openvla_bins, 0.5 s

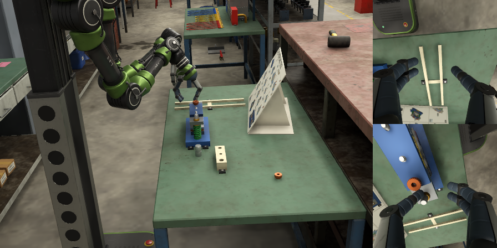R 9 -114 1895, 7 91 41, -96 -5 27, 46, tips 0 -31 145, 12 32 146, -12 32 146. L -42 -219 2134, 6 91 41, 18 -41 89, 65, tips 0 42 145, 12 -40 146, -12 -40 146. Base. Camera 822, -6 -91 -41

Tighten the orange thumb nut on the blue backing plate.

144 137 108 126 110 121 82 128 129 128 128 124 129 128 124 129 128 128 127 128 128 128 132 128 128 128 128 128 128 128 128 128 128 128 128
